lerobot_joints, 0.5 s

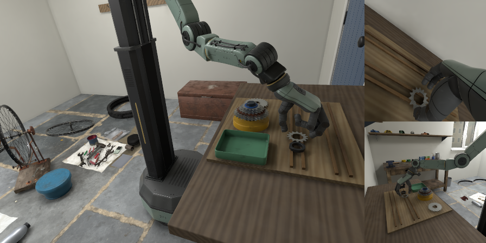R joints 39 35 55 23 -60 -40, 675 -371 901, 0 1 -100, 100 -9 0, 60, tips 20 16 149, 31 96 150, 8 96 150, -14 48 80. Torso joints 766. Base. Camera 598 -1046 1298, -38 79 -48, 92 37 -12
{"j1.pos": 39.0, "j2.pos": 35.1, "j3.pos": 54.6, "j4.pos": 23.3, "j5.pos": -59.8, "j6.pos": -40.1, "grip.pos": 52, "thumb_x.pos": 19.5, "thumb_y.pos": 16.4, "thumb_z.pos": 148.5, "index_x.pos": 30.9, "index_y.pos": 95.6, "index_z.pos": 149.8, "middle_x.pos": 7.8, "middle_y.pos": 95.5, "middle_z.pos": 149.6, "ring_x.pos": -13.5, "ring_y.pos": 48.3, "ring_z.pos": 79.5, "t1.pos": 766.2, "forward.pos": 0.0, "left.pos": 0.0, "turn_left.pos": 0.0}

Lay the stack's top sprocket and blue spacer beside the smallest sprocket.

{"j1.pos": 40.2, "j2.pos": 30.9, "j3.pos": 73.1, "j4.pos": 23.2, "j5.pos": -75.1, "j6.pos": -38.9, "grip.pos": 52, "thumb_x.pos": 19.7, "thumb_y.pos": 16.1, "thumb_z.pos": 148.4, "index_x.pos": 30.6, "index_y.pos": 95.0, "index_z.pos": 149.8, "middle_x.pos": 8.2, "middle_y.pos": 95.0, "middle_z.pos": 149.9, "ring_x.pos": -13.6, "ring_y.pos": 48.3, "ring_z.pos": 79.6, "t1.pos": 766.0, "forward.pos": 0.0, "left.pos": 0.0, "turn_left.pos": 0.0}
